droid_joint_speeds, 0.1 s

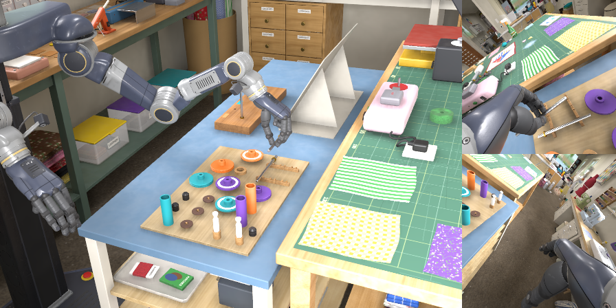R joints 43 49 -34 118 35 -115 18, 457 -258 173, 0 0 -100, 100 0 0, 96, tips 15 -12 123, 21 106 124, 4 106 125, -13 107 122, -28 104 102. L joints 35 57 -26 67 27 -81 6, 651 366 102, 3 -11 -99, -98 -20 -1, 2, tips 15 -39 124, 24 -56 125, 7 -56 126, -10 -42 56, -22 -42 51. Torso joints 528. Base. Camera 1282 -827 808, -48 73 -48, 85 53 -5

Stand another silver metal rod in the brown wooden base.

[0.00, 0.00, 0.00, -0.01, 0.00, 0.01, -0.01, 0.00, 0.000, 0.000, 0.000, 0.000, 0.000, 0.000, 0.000, 0.000, 0.000, 0.000, 0.000, 0.000, 0.000, 0.000, 0.000, 0.33, 0.03, 0.40, 0.19, 0.31, -0.34, 0.13, 1.00, 0.000, 0.000, 0.000, 0.000, 0.000, 0.000, 0.000, 0.000, 0.000, 0.000, 0.000, 0.000, 0.000, 0.000, 0.000, 0.000, 0.000, 0.000, 0.00]
